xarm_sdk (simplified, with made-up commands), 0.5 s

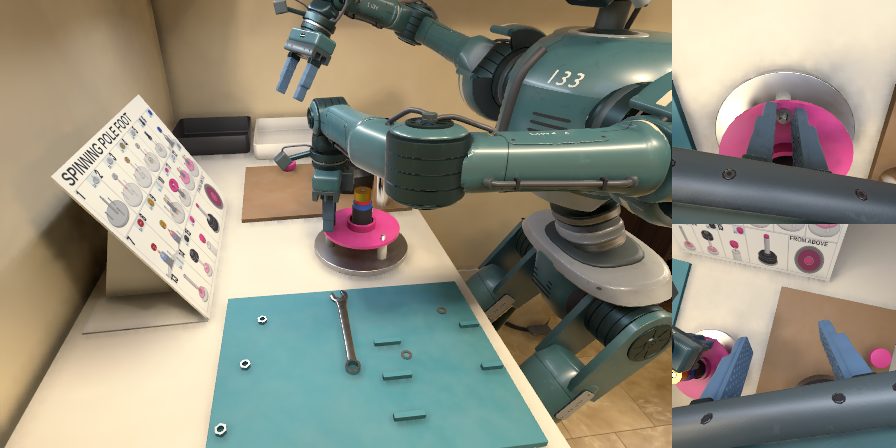R 474 -303 273, 46 21 -86, 43 -90 1, 66. L 422 -99 67, 1 0 -100, -27 -96 0, 16. Base. Camera 517 580 477, -14 -85 -52, -99 16 0
right.set_servo_cartesian([473.9, -302.6, 273.0, 179.5, -30.2, 25.4])
right.set_gripper_position(511)
left.set_servo_cartesian([422.0, -99.2, 67.2, -179.7, -0.2, -15.7])
left.set_gripper_position(126)
base.move(0.0, 0.0, 0.0)

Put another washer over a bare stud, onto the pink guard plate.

right.set_servo_cartesian([474.0, -302.6, 273.0, 179.5, -30.2, 25.4])
left.set_servo_cartesian([421.9, -98.6, 83.9, -179.8, -0.2, -15.7])
left.set_gripper_position(183)
